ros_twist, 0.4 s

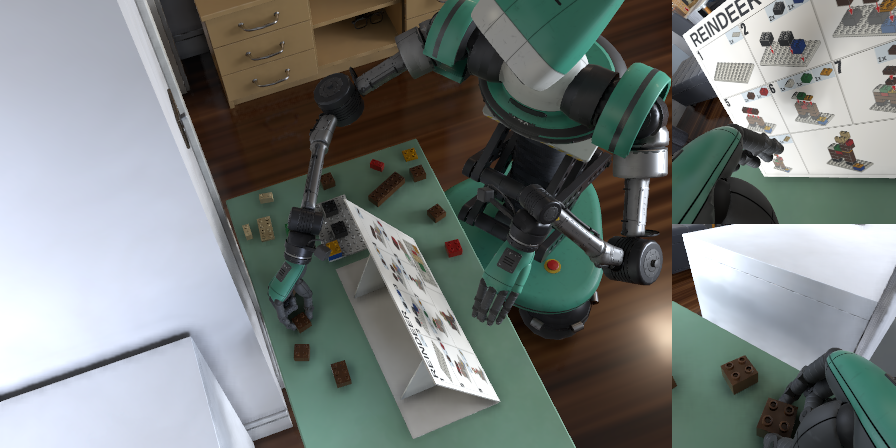R 767 -178 17, 17 47 -87, 94 -34 0, 12, tips 15 29 124, 15 69 125, 7 43 68, -10 40 61, -21 40 55. L 544 155 150, 0 0 -100, -100 0 0, 96, tips 15 12 123, 21 -106 124, 4 -106 125, -13 -107 122, -28 -104 102. Base. Camera 1229 416 1546, -39 -37 -84, -59 80 -8

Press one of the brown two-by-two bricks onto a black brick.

right_twist: {linear: {x: -0.010, y: -0.004, z: 0.057}, angular: {x: 0.01, y: 0.00, z: 0.13}}
right_gripper: {position: 0.000}
right_thumb: {thumb_x: 0.000, thumb_y: 0.000, thumb_z: 0.000}
right_index: {index_x: 0.000, index_y: 0.000, index_z: 0.000}
right_middle: {middle_x: 0.000, middle_y: 0.000, middle_z: -0.006}
right_ring: {ring_x: 0.000, ring_y: 0.001, ring_z: -0.003}
right_little: {little_x: -0.001, little_y: 0.003, little_z: -0.006}
left_twist: {linear: {x: 0.000, y: 0.000, z: 0.000}, angular: {x: 0.00, y: 0.00, z: 0.00}}
left_gripper: {position: 0.096}
left_thumb: {thumb_x: 0.000, thumb_y: 0.000, thumb_z: 0.000}
left_index: {index_x: 0.000, index_y: 0.000, index_z: 0.000}
left_middle: {middle_x: 0.000, middle_y: 0.000, middle_z: 0.000}
left_ring: {ring_x: 0.000, ring_y: 0.000, ring_z: 0.000}
left_little: {little_x: 0.000, little_y: 0.000, little_z: 0.000}
cmd_vel: {linear: {x: 0.000, y: 0.000}, angular: {z: 0.000}}
